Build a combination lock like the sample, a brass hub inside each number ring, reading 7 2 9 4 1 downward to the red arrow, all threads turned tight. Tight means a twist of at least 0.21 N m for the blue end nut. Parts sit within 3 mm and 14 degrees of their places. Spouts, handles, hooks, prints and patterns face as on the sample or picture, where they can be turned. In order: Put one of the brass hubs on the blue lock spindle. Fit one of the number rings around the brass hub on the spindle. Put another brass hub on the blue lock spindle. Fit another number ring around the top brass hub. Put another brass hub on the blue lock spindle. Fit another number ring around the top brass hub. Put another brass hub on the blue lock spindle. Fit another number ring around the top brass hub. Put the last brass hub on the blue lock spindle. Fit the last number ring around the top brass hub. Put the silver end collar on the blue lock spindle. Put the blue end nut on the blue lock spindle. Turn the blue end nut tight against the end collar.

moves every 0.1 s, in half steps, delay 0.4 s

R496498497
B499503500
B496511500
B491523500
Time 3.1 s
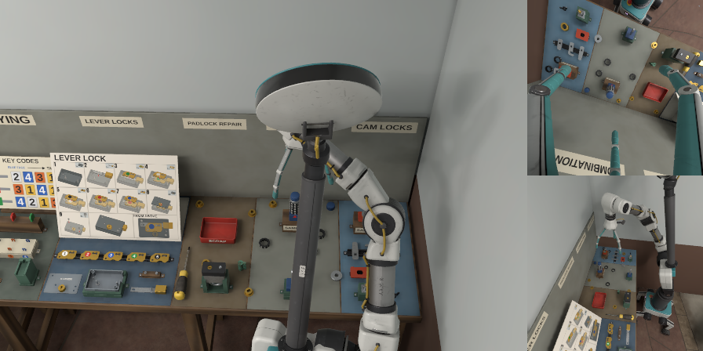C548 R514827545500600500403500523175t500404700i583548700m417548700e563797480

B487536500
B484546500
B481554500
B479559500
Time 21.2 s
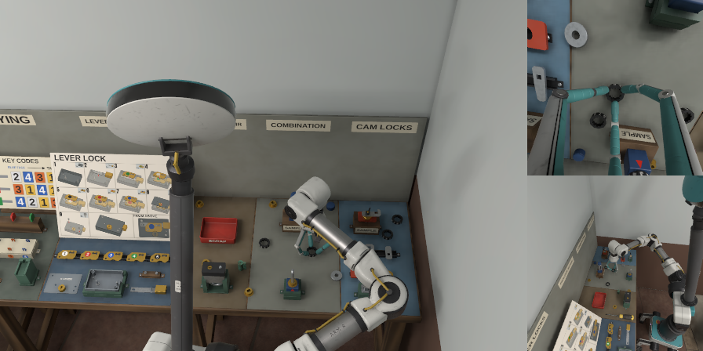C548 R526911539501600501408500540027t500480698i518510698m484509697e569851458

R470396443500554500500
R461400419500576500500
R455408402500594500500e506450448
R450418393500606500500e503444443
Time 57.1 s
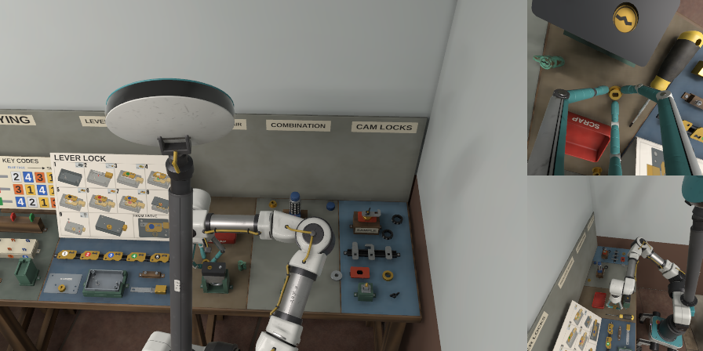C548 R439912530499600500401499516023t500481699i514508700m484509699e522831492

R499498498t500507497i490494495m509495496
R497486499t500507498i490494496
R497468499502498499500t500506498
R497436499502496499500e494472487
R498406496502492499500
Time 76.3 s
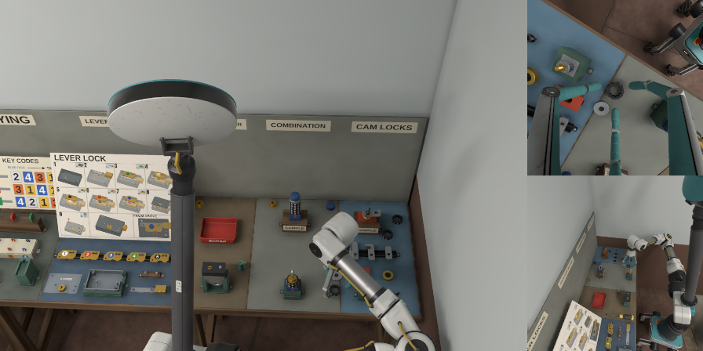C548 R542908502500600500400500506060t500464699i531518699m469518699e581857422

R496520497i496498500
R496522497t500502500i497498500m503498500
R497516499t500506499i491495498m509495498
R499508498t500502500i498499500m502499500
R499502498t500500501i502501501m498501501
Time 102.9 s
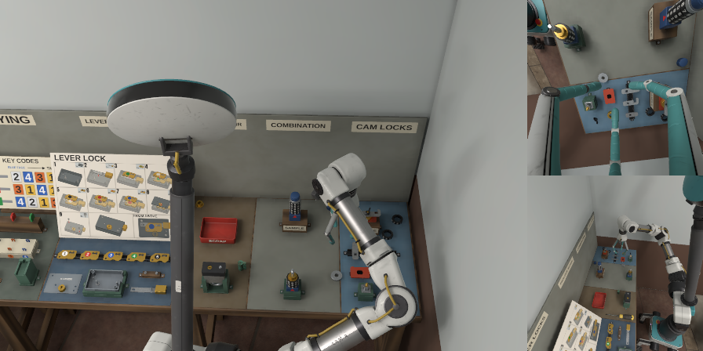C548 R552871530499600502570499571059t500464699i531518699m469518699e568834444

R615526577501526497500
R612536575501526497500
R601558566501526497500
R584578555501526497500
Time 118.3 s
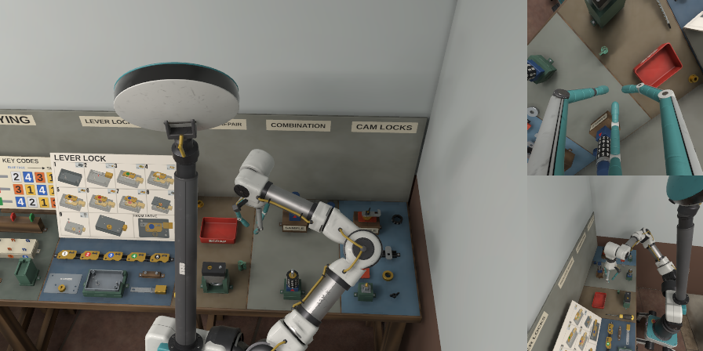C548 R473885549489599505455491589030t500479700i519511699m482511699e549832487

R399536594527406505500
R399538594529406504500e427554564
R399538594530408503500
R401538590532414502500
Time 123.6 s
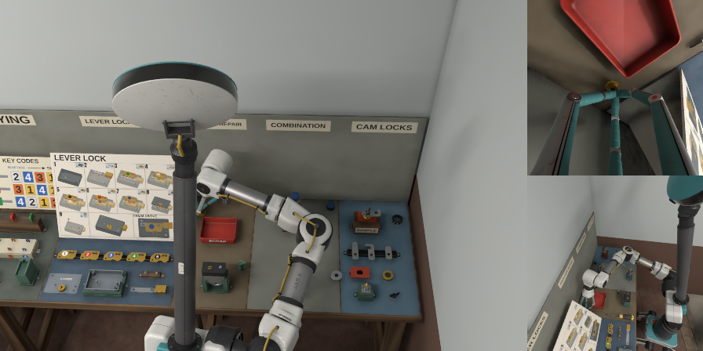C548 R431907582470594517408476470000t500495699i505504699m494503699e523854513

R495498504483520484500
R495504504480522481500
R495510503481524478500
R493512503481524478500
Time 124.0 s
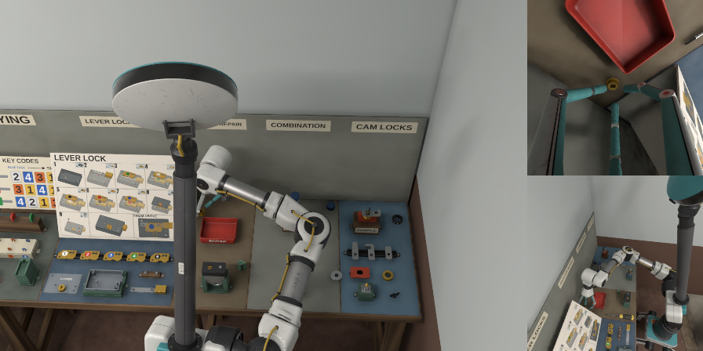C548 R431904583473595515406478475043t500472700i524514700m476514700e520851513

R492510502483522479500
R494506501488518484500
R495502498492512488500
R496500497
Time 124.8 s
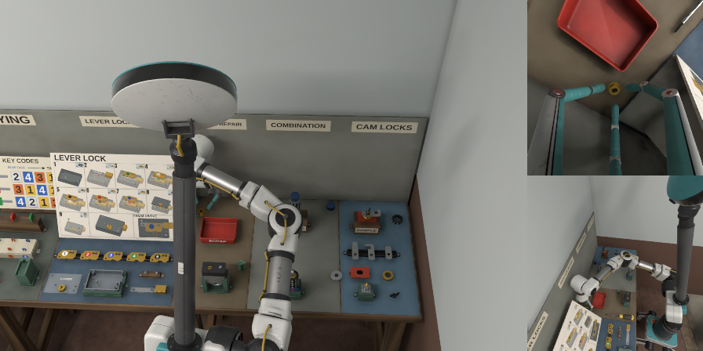C548 R432907583492600501400493497044t500471700i525514699m476514700e501848517

hold
hold
R497506499t500504500i498499500m503498500
R497514499t500506500i496498500m505497500
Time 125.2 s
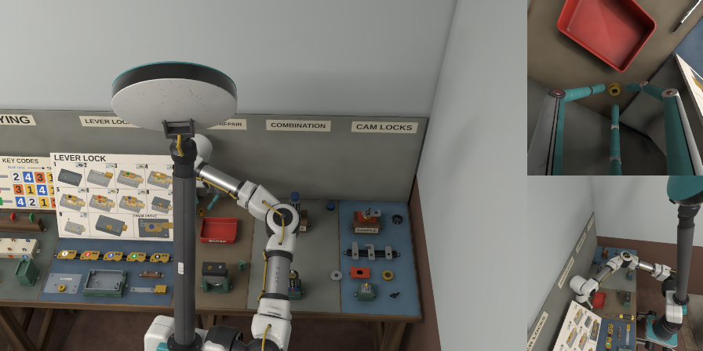C548 R432907583493600501400493498044t500471700i525514699m476514700e501848517

R496522497t500506500i496498500
R498524496t500506500i496498500m505497500e502512504
R499520498500498500500t500506500i496497500m505497500e501508502
R499512498t500506500i496497500m505497500
R497506499t500506500i496498500m505497500
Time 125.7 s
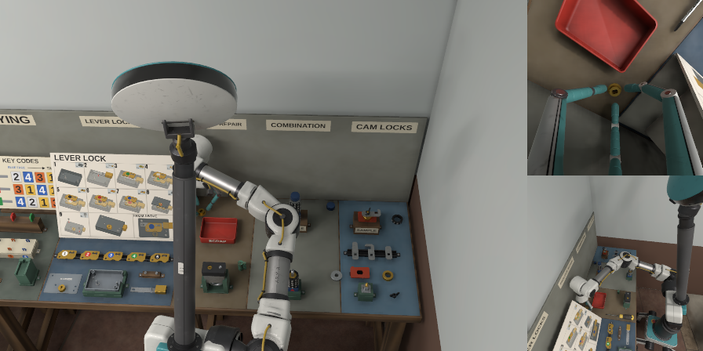C548 R432910583493600501400493498033t500478700i521512699m481511700e501849517

Rt500506500i496498500m505497500
Rt500501499i496498500m501499499
Rt500503499i498499500m503498499
Rt500507498i493496498m508495497
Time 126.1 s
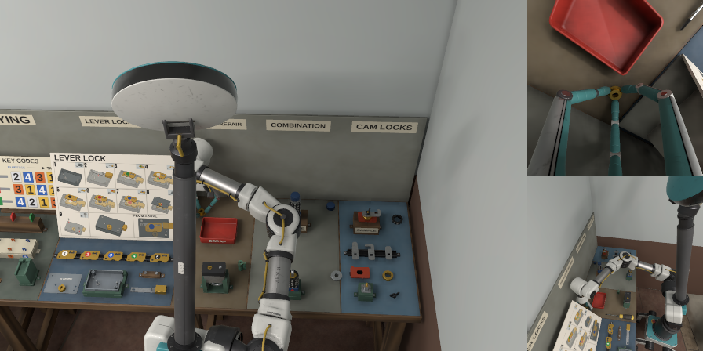C548 R432912583493600501400493497020t500485700i516509699m486508700e502849517

Rt500509498i492496497m510494497
Rt500509497i491496496m510494496
R496498497
R498486496i492496497
R502468495t500507498i492495497
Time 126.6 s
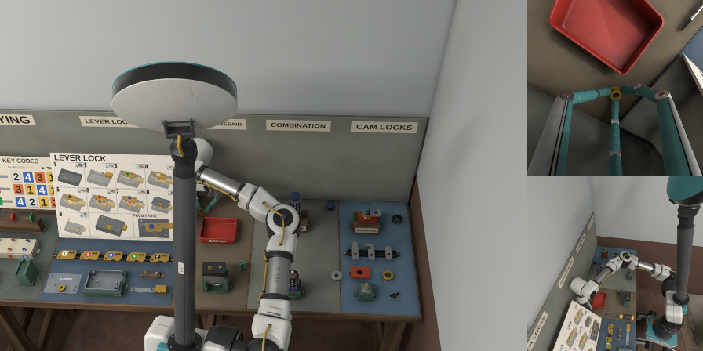C548 R432912583493600501400493497018t500486700i515508699m487508700e502849517

R515438481
R532416465500498500500
R553410441500494500500
R572414423500490500500e592460464
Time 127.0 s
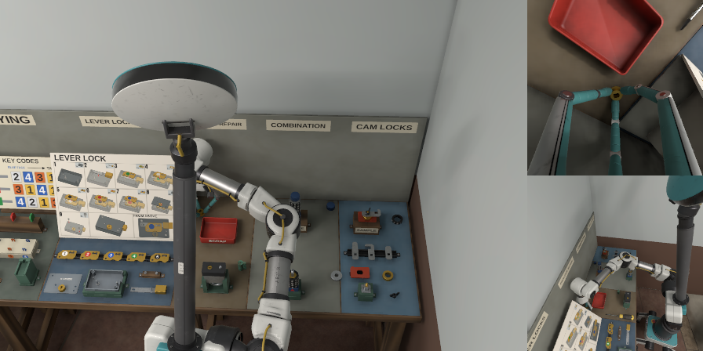C548 R432911583493600501400493497018t500487699i515509699m487508700e502849517

R585426410498484501500e608466457
R592434402498480501500e612470450
R595442398497476499500
R596448396499474498500
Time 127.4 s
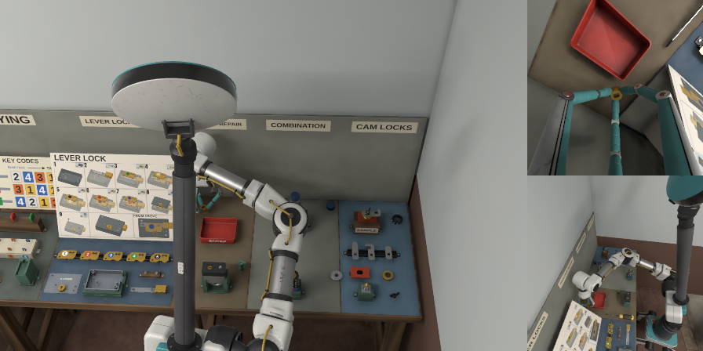C548 R440897574493600501400493494018t500487699i515509699m487508700e511843514

R596452396499472498500
R598458395499472498500e602496435
R598460395497472499500e598494428
R598462395497472499500e599480412
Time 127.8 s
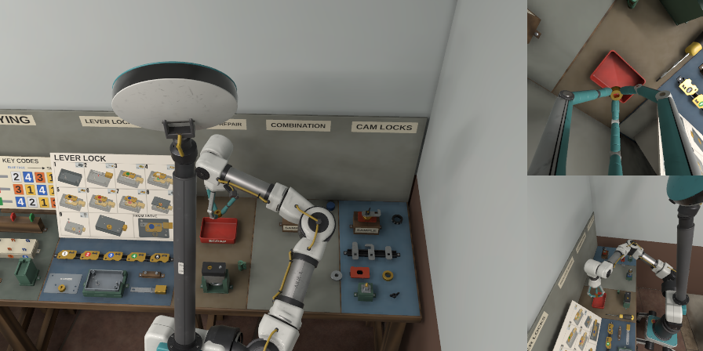C548 R453889560493600500402493483018t500487699i515509699m487508700e529838505

R600464394497472499500e595484407
R599466392497472499500e590492405
R599468392497470499500e586508407
R599472392499470498500e583518406
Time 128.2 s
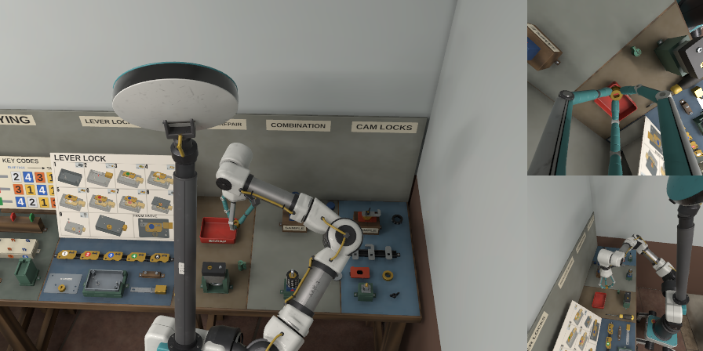C548 R471882542493600499406493466018t500487699i515509699m487508700e545836493

R600474394499470498500e579512393
R600476394499472498500e574506382
R598480395497474499500
R592482400498476501500
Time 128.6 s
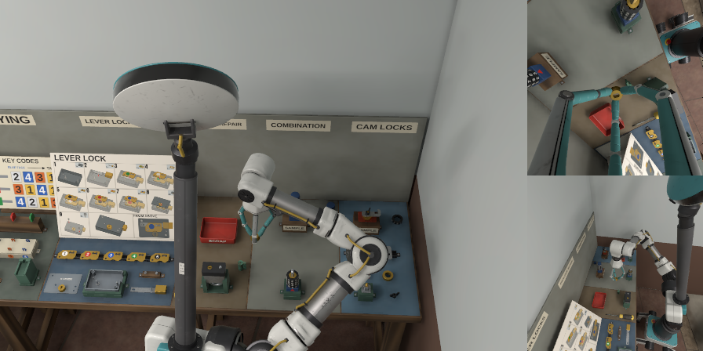C548 R487877525493600498413493452018t500487699i515509699m487508700e559836478

R576492414498478501500
R559504434499482498500
R535516458499486498500
R515522477
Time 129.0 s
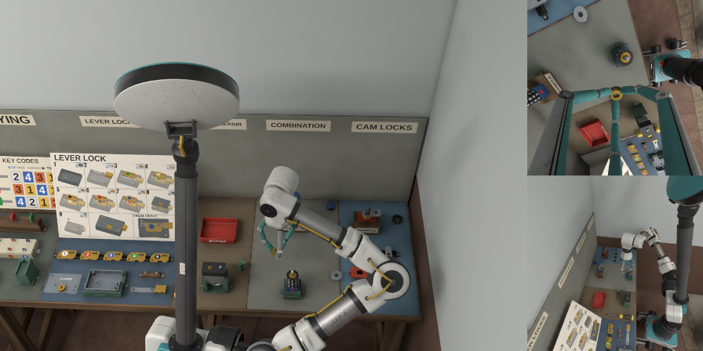C548 R502874509493600497420493440018t500487699i515509699m487508700e570837459

R505518491
hold
R497502499499498498500
hold
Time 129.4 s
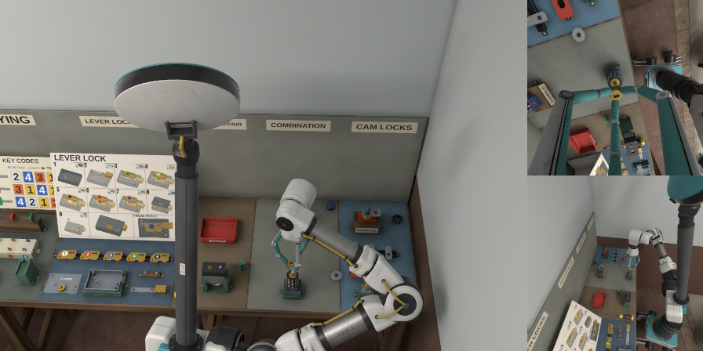C548 R509877502494600496425493434018t500487699i515509699m487508700e575842451

hold
R497498499500500500500
Ri491496497
hold
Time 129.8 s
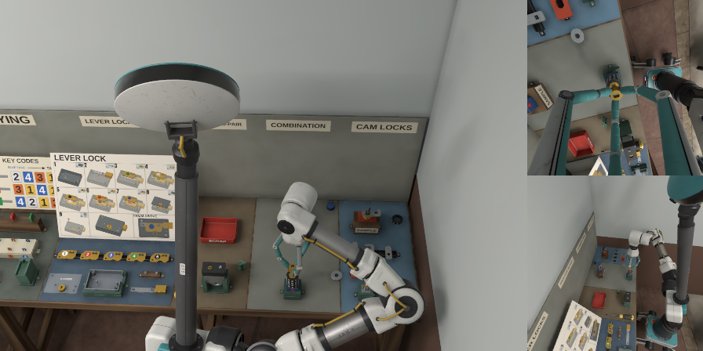C548 R509878502494600496425493434018t500487699i515509699m487508700e575843451

hold
hold
hold
R498498501500498500500
R498500501502496499500
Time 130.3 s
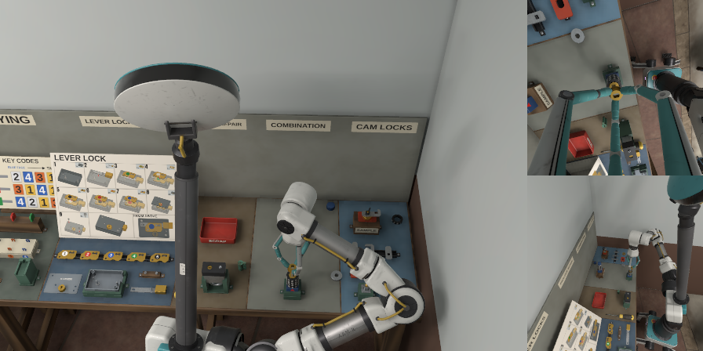C548 R509878502494600496425493434018t500487699i514509699m487508700e575843451

R498502501502494499500
R498504501501492497500
R498506501
R497508499
R497510499e504506494
R496514497e506506488
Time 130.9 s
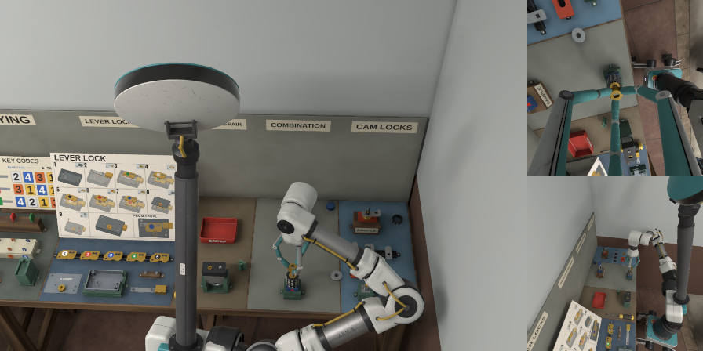C548 R509879502495600496427493432018t500487699i514509699m487508700e575843451

R497518499
R497522499
R497524499
R497526499
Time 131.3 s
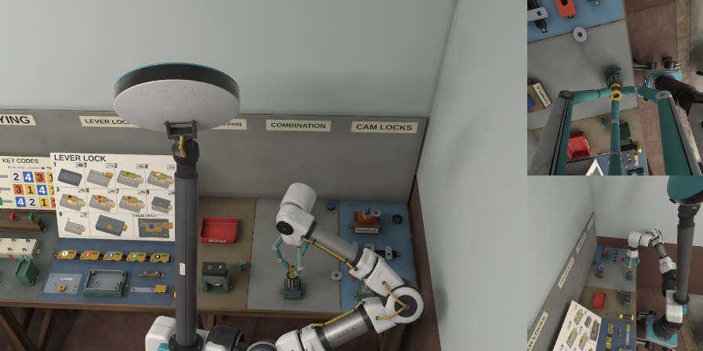C548 R509880502496600496428494431018t500487699i514509699m487508700e575844451

R497520499
R497514499
R497508499
R497506499
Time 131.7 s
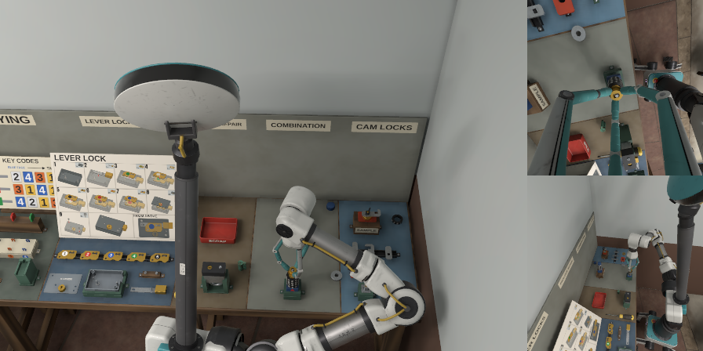C548 R509884502495600496428494431018t500487699i514509699m487508700e576845450

Rt500504499i494496498m508496497
hold
hold
Ri493496498
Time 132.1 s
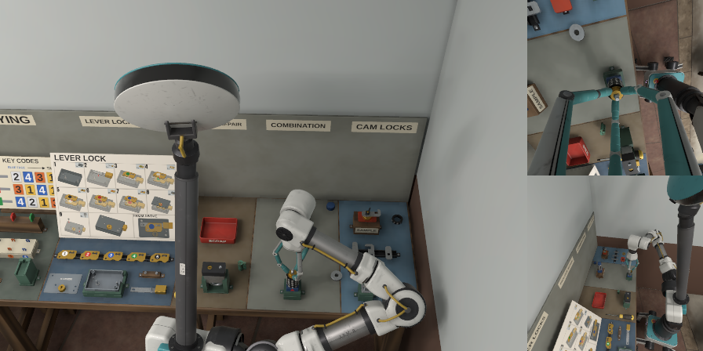C548 R509887502495600496428494431017t500487699i514509699m487508700e576846450

hold
hold
R499498498500502500500t500502500i496498499m504497499
R499498498500504500500t500499500i499500500m500499500
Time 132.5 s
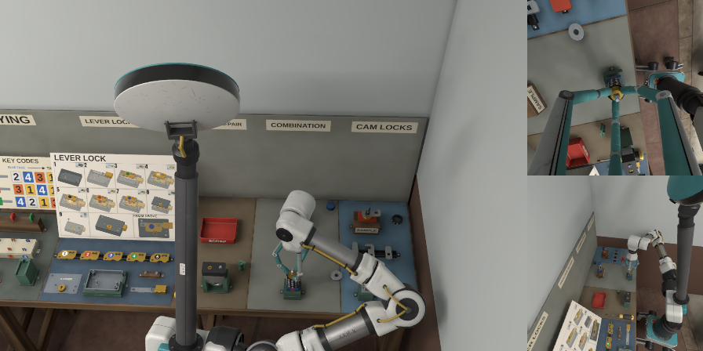C548 R509887503495600496428494431018t500487699i515509699m487509699e577846450

R497496499i501500500m499500500
R497492499t500498500i502501500m499501500
R500482500t500498500i502501500m498501500
R508474507t500497500i502501500m498502500
R535472525500506500500t500491500i507504500m493504500
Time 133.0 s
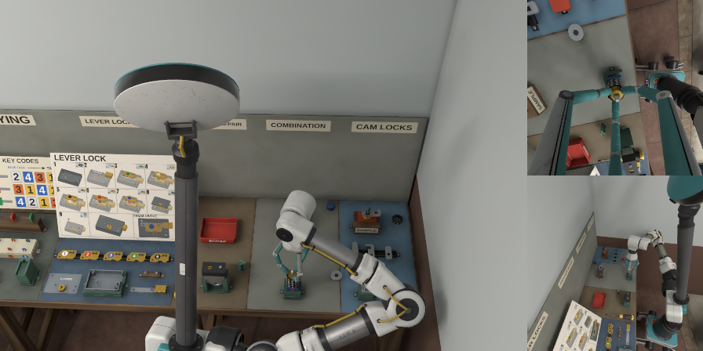C548 R509887502495600496427494432021t500486700i516510700m486509700e577847450

R563478547500516500500t500486500i511506500m489506500
R590484567499534498500t500483500i514508500m486507500
R607490579499554498500t500489500i509505500e505508487
R617494585498574496500i503501500e501494488
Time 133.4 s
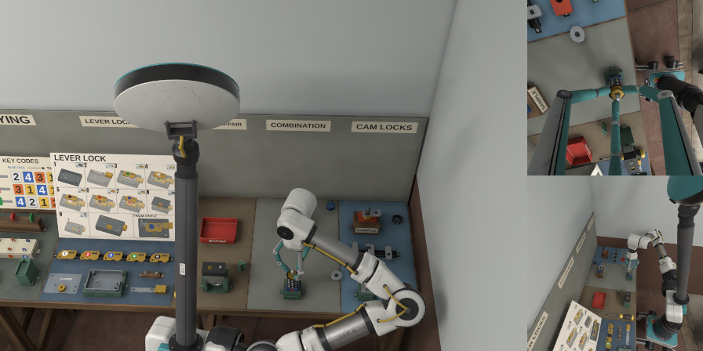C548 R511884504495600496427494432029t500481700i520512700m483511700e576846450

R620496586500592496500
R621498588499602494500
R620500591501608493500e492486515
R621498588500610491500e487478520
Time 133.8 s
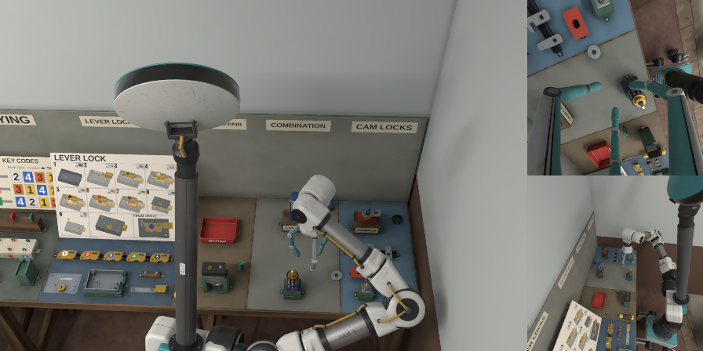C548 R528882517494600496410493457060t500464700i532518700m469518700e577847449

R620498586502610490500e485478525
R618500587504610489500e483486535
R618502587507610488500e483490542
R618502587512610488500e482492545
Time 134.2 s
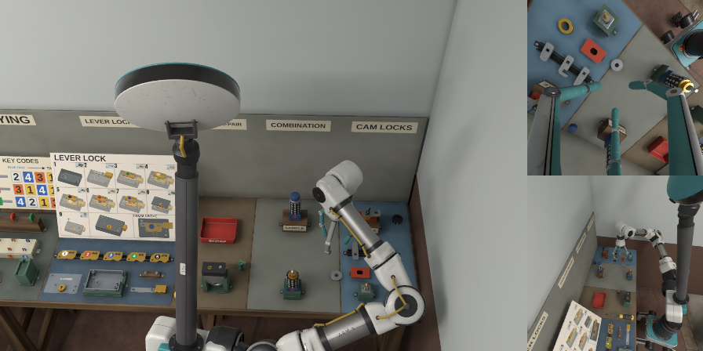C548 R545883530495600498400495506060t500464700i531518700m469518700e576845450

R618502587514608487500e478492546
R618502587514600489500
R616504588513588489500
R616506588509568491500
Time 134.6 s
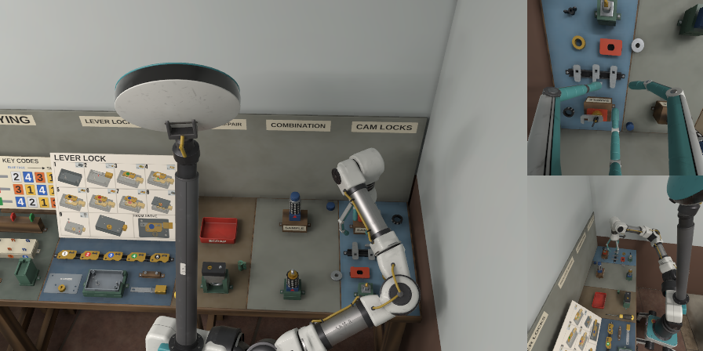C548 R567883545501600502426499567060t500464700i531518700m469518700e573842456

R613508587508548494500
R600512578505528496500
R582522564
R553548541
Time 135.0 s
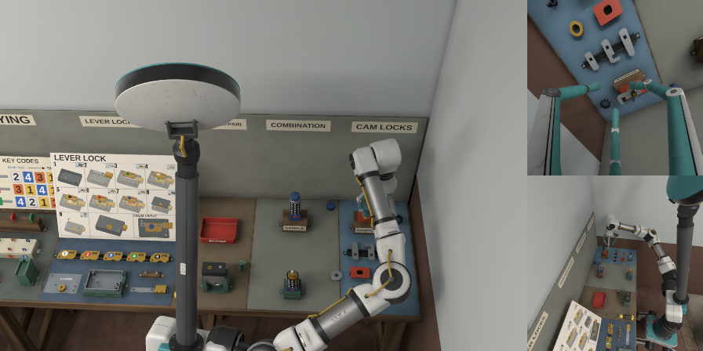C548 R584884558506600506460497592060t500464700i531518700m469518700e568841466

R528578522e493536532
R512598507496498502500
R505602502492498506500
R499584503489498510500
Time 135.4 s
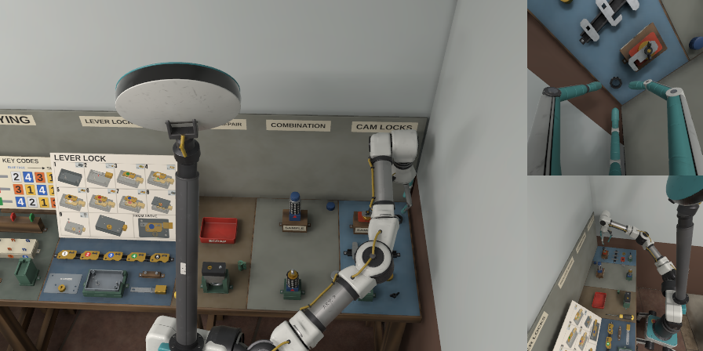C548 R600889570508599506472497596060t500464700i531518700m469518700e559842482

R496562502490500507500
R495534498
hold
hold
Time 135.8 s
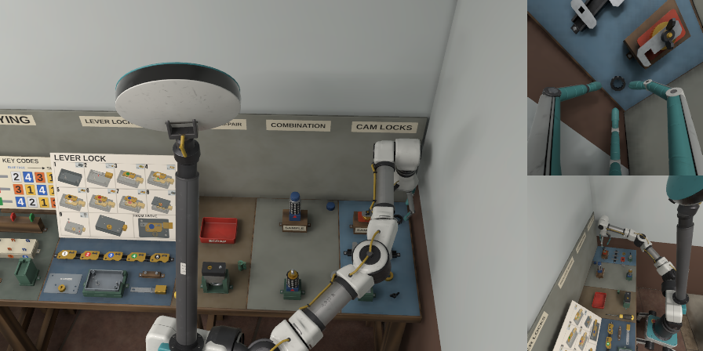C548 R602905570505600502471500596060t500464700i531518700m469518700e559848485

hold
hold
R493500495501500502500t500503500i497499500m503498500
R491502495503500501500m503498499
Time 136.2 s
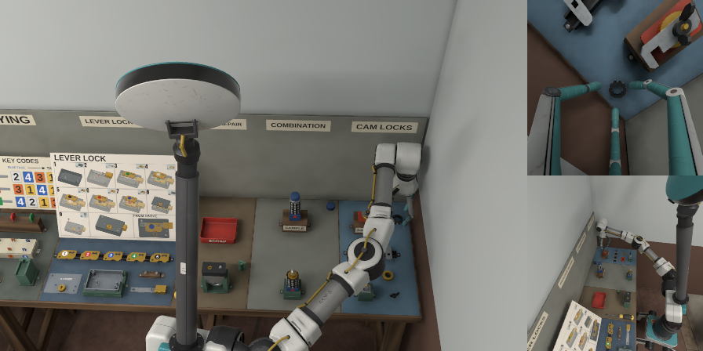C548 R601908570504600500472501596060t500464700i531518700m469518700e557851488

R491506495504500503500t500507498i491495498m509494497
R489510496505500502500t500501500i499499500m501499500
R491514495t500504499i495497499m505497499
R491516495504500503500t500499501i502501501m498501501
R493514495
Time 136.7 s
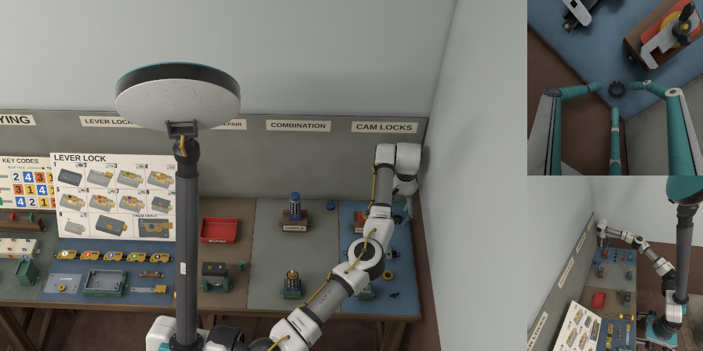C548 R601908571503600500472501596053t500467700i529517700m472517699e558851487

R494510496t500499501
hold
hold
hold
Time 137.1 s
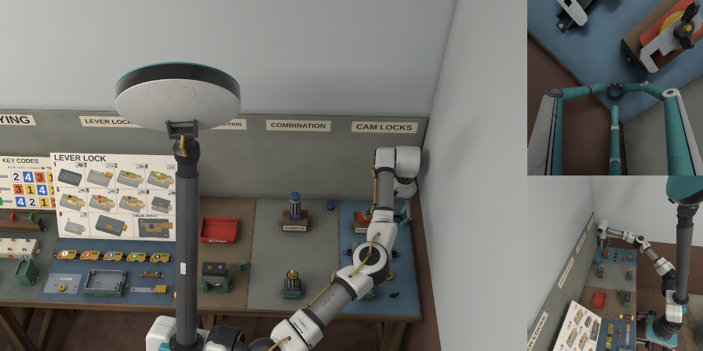C548 R600911571502600502472498596046t500470699i525515699m475514699e561852484

hold
hold
hold
R497496493
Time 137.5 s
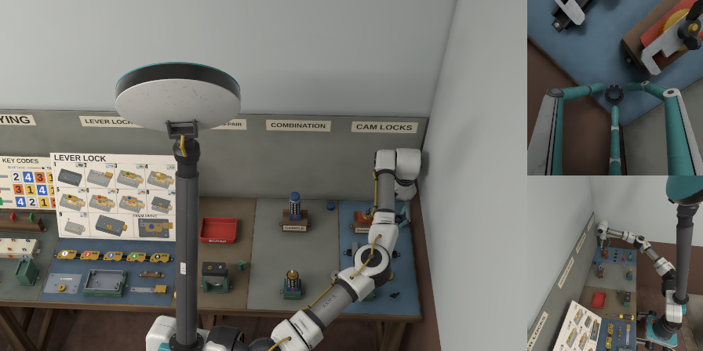C548 R600912571501600503472498596049t500469700i527515700m473515699e561853484

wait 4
R496498495t500506500i496497500m504498500
R496500495
Rt500506500i495498500m504498500
Rt500506500i495498500m504498500
Rt500506500i496498500m504498500
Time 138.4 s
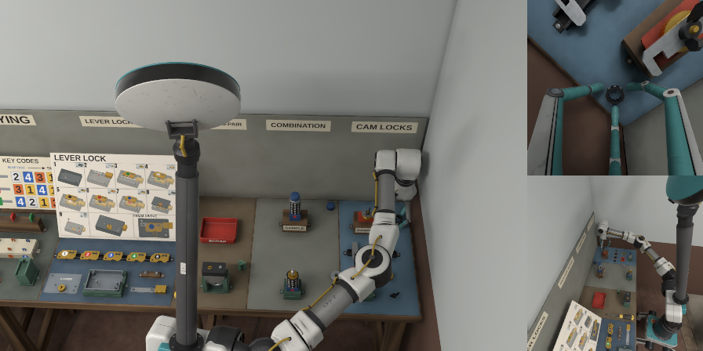C548 R600912570502600503472498596046t500471700i526515700m474515699e561853483

Rt500506500i496497500m504498500
Rt500504499i495497499m504497499
R495496498t500508497i490494497m509494497
R495484498
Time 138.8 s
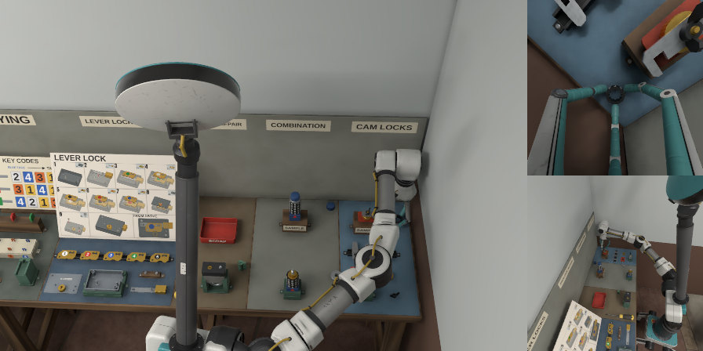C548 R600912570502600503472498596035t500477700i521512700m478513699e562853483

R495464498502498499500
R496430495508498494500m508495498e497470490
R491400491514496489500
R479382479514494489500
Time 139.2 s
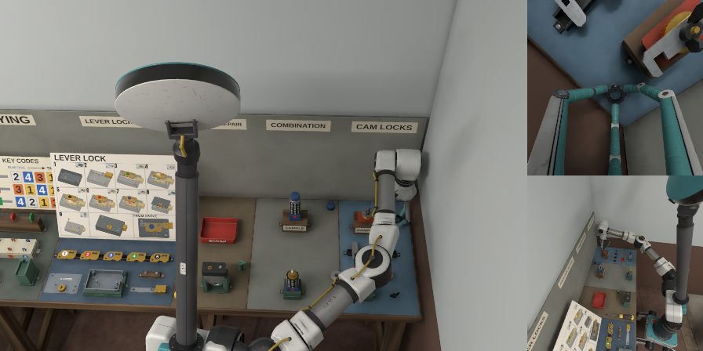C548 R600912570501600503472498596033t500479699i520512700m479512699e561853483

R461380466509492491500
R434396450503488496500
R412412434499484498500e531472431
R396430419498480501500e534480423
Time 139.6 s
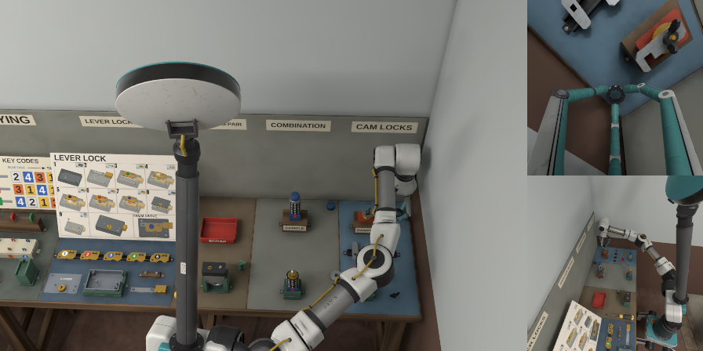C548 R599897569506599509469493595033t500479699i520512700m479512699e563847478

R388444412496478502500e532486424
R383456410493476503500e526492434
R381464411491474504500t500506498m509496497
R380468409490474507500
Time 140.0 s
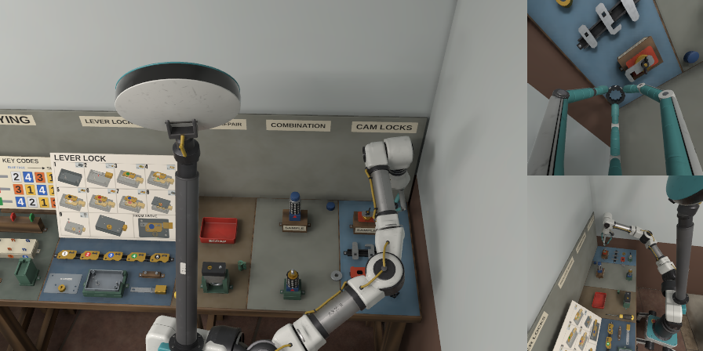C548 R586884560507599510461493592033t500479699i520512700m479512699e568842467

R379470407488474508500
R379474407490474507500
R379478407492474506500e511496459
R379482407495474504500
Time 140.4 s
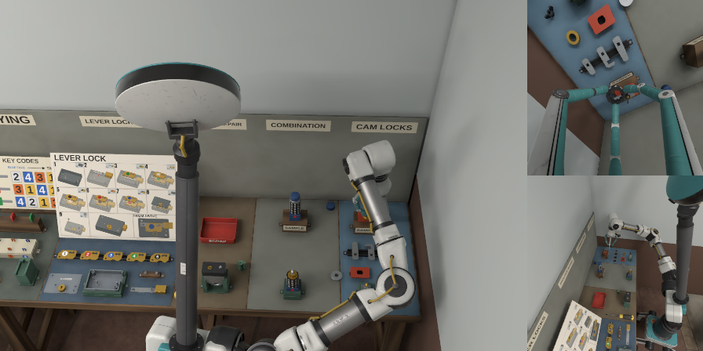C548 R567878546504600507449496586033t500479699i520512700m480512699e572840456

R379484406496474502500
R377486406498474501500
R377488406498474501500
R379490406498474501500e501488475
